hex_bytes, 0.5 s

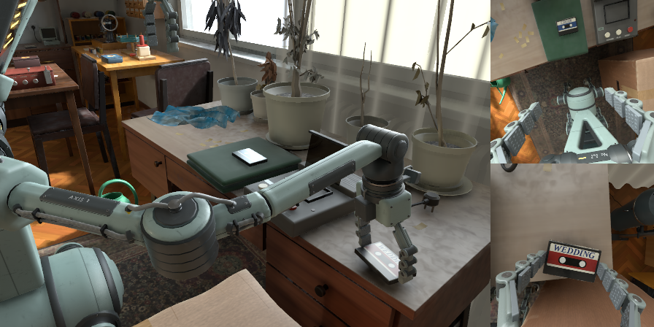R 257 459 557, 18 98 7, 36 0 -93, 99. L -196 122 901, 0 100 0, 54 0 -84, 116. Camera 492, 0 42 91, 100 1 0

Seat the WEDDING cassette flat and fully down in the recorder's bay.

7F942556181880D78130B800801800800800800000
